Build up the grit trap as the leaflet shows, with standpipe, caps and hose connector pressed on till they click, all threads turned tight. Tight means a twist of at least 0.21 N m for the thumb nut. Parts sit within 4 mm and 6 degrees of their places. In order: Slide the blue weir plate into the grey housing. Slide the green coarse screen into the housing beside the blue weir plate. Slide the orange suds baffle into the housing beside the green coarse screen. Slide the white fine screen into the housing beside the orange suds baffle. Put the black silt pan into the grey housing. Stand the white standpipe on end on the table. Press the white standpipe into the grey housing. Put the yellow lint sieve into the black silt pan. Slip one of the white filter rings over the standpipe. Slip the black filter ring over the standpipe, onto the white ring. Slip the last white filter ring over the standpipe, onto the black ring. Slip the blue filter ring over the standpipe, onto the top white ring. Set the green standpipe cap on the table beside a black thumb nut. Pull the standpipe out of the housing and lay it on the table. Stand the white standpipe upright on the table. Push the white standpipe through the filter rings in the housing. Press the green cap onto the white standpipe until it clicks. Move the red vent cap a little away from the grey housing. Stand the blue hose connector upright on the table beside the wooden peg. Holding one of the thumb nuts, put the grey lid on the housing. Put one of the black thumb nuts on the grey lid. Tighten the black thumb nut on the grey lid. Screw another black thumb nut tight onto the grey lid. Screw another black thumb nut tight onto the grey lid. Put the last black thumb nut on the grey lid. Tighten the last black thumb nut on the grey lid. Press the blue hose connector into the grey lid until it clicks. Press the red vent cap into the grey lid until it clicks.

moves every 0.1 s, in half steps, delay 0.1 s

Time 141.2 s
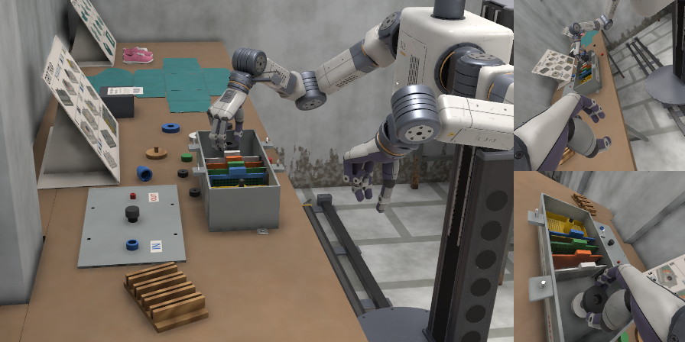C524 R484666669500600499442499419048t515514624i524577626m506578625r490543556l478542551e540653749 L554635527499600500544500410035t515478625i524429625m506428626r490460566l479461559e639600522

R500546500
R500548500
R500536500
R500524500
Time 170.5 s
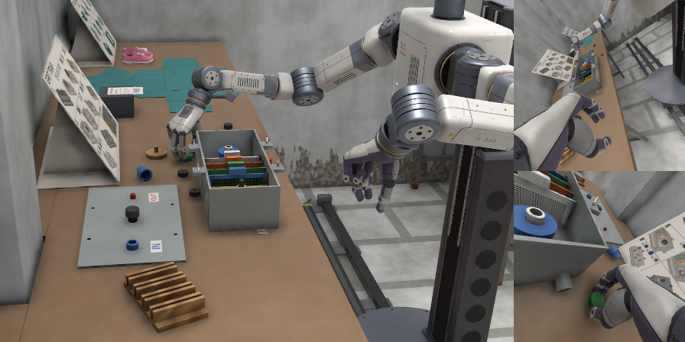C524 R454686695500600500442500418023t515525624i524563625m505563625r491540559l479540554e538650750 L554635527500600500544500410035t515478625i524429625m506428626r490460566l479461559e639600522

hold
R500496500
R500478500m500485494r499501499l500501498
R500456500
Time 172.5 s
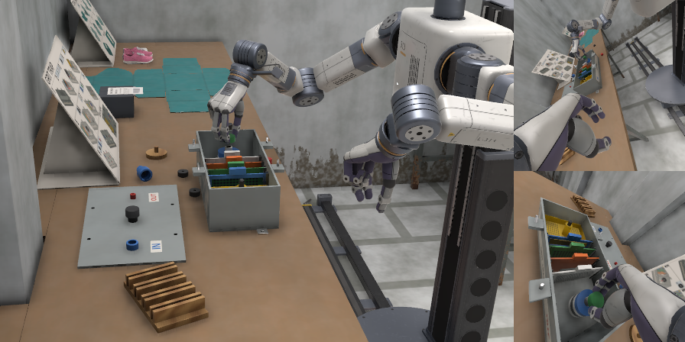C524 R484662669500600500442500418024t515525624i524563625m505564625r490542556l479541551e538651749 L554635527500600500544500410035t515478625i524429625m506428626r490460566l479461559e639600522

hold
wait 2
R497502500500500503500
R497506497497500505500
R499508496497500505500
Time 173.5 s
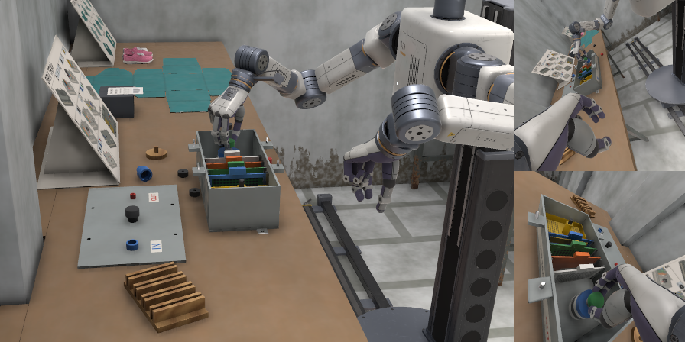C524 R484664668496600499442497418024t515525624i524563625m505564625r490542556l479541551e540652750 L554635527499600500544500410035t515478625i524429625m506428626r490460566l479461559e639600522

R500510500
R500506500
R500504500
hold
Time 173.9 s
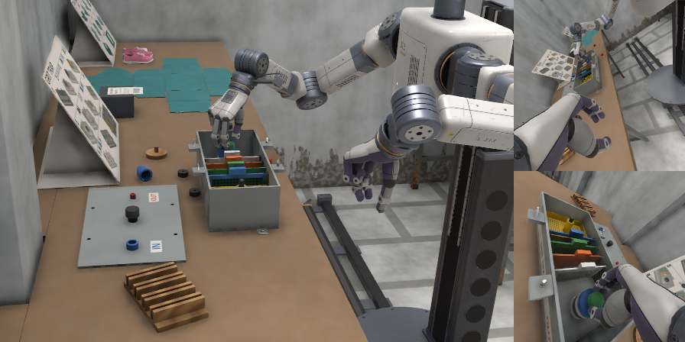C524 R484666668496600499442497418024t515525624i524563625m505564625r490542556l479541551e541653750 L554635527499600500544500410035t515478625i524429625m506428626r490460566l479461559e639600522

hold
hold
R500502500t502531489r500501499l500501500
R501504502
R501506502
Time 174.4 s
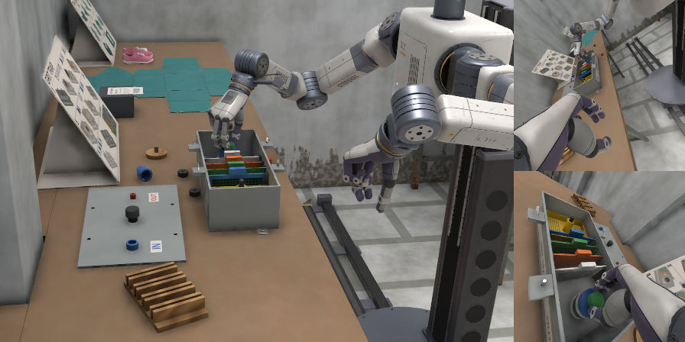C524 R484666668496600499442497418024t515525624i524563625m505564625r490542556l478541551e541653750 L554635527499600500544500410035t515478625i524429625m506428626r490460566l479461559e639600522

R501508502
R500508503
R500510503
R500512503
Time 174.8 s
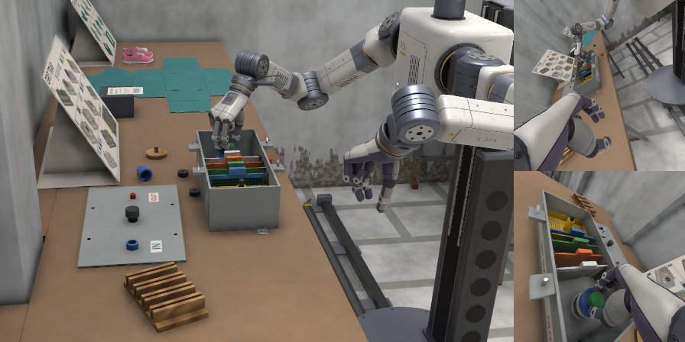C524 R484667668496600498442496418023t514525624i524563625m505564625r490543556l478542551e541654750 L555635527499600500544500410035t515478625i524429625m506428626r490460566l479461559e639600522

R501514504
R501516504
R501518504
hold
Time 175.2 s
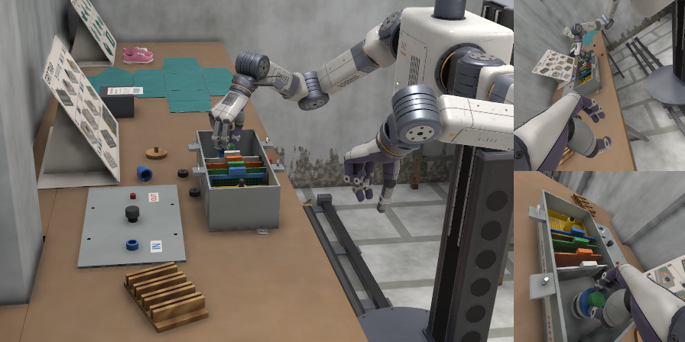C524 R484667669495600498442496419023t515525624i524563625m505564625r490543556l478542551e542654751 L555635527499600500544500410035t515478625i524429625m506428626r490460566l479461559e639600522

R501518504
hold
hold
R501520504t503533488i497481493m500482492
R501522504t504534487
R501524504
Rt504535486
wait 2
R498494501
R498466504
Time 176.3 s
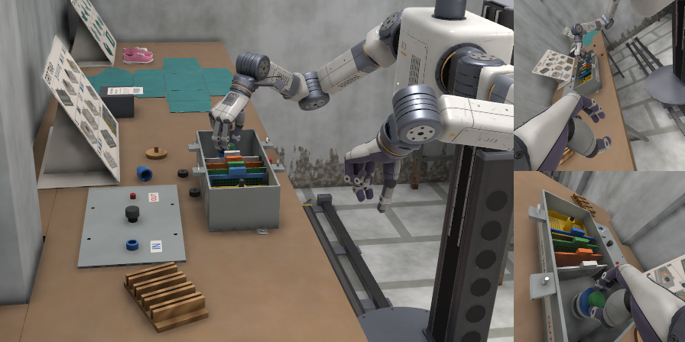C524 R484667669495600498442496419023t515526624i524563625m505564625r490543556l478542551e542654751 L555635527499600500544500410035t515478625i524429625m506428626r490460566l479461559e639600522

R497442521
R497434545
R496446569
R494464582498500501500
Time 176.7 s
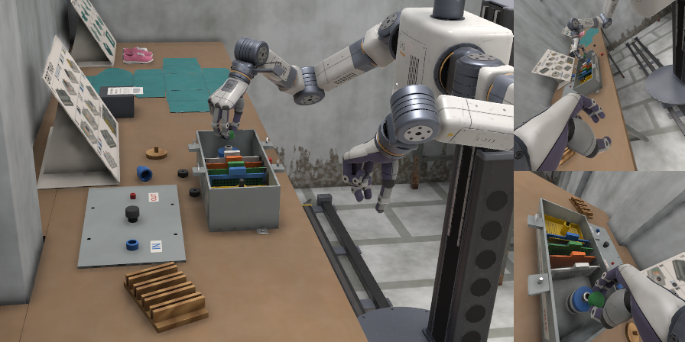C524 R483657673496600499442497419023t515526624i524563626m505564626r490543556l478542551e539649753 L554635527500600500544500410035t515478625i524429625m506428626r490460566l479461559e639600522

R492498589
R492528586
R494554579
R495568565
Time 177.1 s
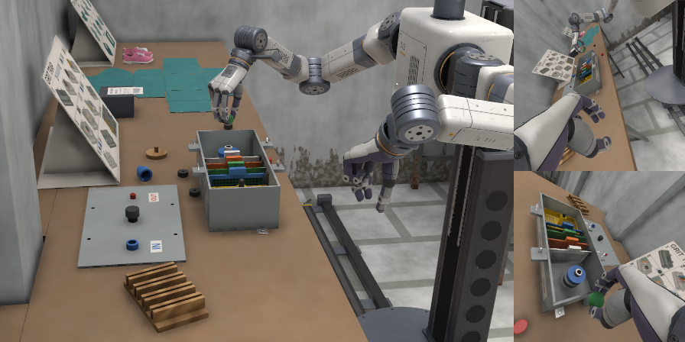C524 R482656692496600498442496419023t515526624i524563626m505564626r490543556l478542551e546646766 L554635527499600500544500410035t515478625i524429625m506428626r490460566l479461559e639600522

R496578556501500502500
R497576545
R499574530
R499566514
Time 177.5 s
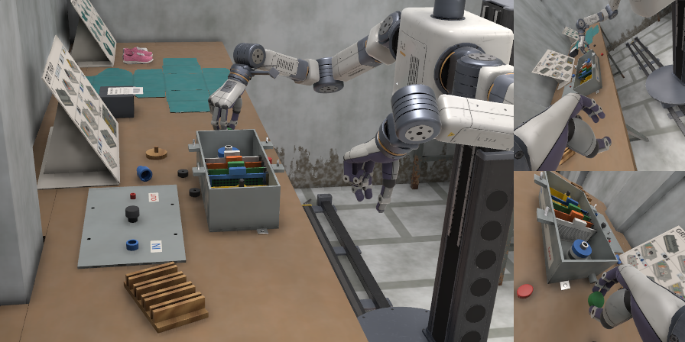C524 R481673705495600498442496418023t515526624i524563626m505564626r490543556l478542551e559648774 L554635527499600500544500410035t515478625i524429625m506428626r490460566l479461559e639600522

R500552506
R500536503
R500520500
hold
